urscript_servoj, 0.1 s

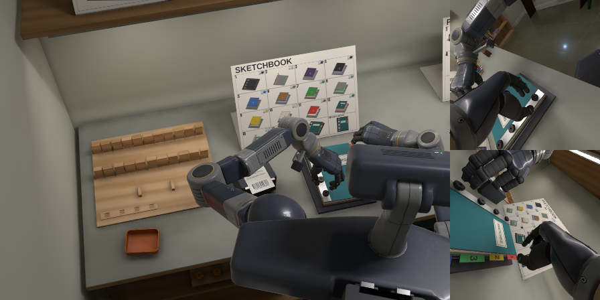R joints 2 49 -19 42 78 -61 -99, 659 27 97, 38 41 -83, 4 89 45, 9, tips 15 30 124, 15 64 126, 6 44 74, -10 40 66, -21 39 60. L joints 43 66 -87 79 97 -69 -61, 488 117 92, -1 2 -100, 0 100 2, 28, tips 15 -26 124, 23 -70 126, 6 -68 125, -10 -40 62, -21 -39 56. Torso joints 603. Base. Camera -494 141 1422, 61 18 -77, 23 -97 -4
servoj([0.0296, 0.8478, -0.3302, 0.7279, 1.3690, -1.0564, -1.7214]) # right
rq_move(231) # right
set_thumb([0.015, 0.030, 0.124]) # right
set_index([0.015, 0.064, 0.126]) # right
set_middle([0.006, 0.044, 0.074]) # right
set_ring([-0.010, 0.040, 0.066]) # right
set_little([-0.021, 0.039, 0.060]) # right
servoj([0.7579, 1.1587, -1.5145, 1.3722, 1.7005, -1.2051, -1.0660]) # left
rq_move(179) # left
set_thumb([0.015, -0.026, 0.124]) # left
set_index([0.023, -0.070, 0.126]) # left
set_middle([0.006, -0.068, 0.125]) # left
set_ring([-0.010, -0.040, 0.062]) # left
set_little([-0.021, -0.039, 0.056]) # left
set_torso([0.603])
set_base([0.000, 0.000, 0.0000])

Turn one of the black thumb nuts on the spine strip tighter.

servoj([0.0302, 0.8482, -0.3309, 0.7306, 1.3678, -1.0572, -1.7179]) # right
set_index([0.016, 0.064, 0.126]) # right
servoj([0.7827, 1.1765, -1.5280, 1.3864, 1.6639, -1.1241, -0.9282]) # left
rq_move(178) # left
set_thumb([0.015, -0.025, 0.125]) # left
set_middle([0.006, -0.069, 0.125]) # left
set_ring([-0.010, -0.040, 0.065]) # left
set_little([-0.021, -0.039, 0.057]) # left
set_torso([0.602])
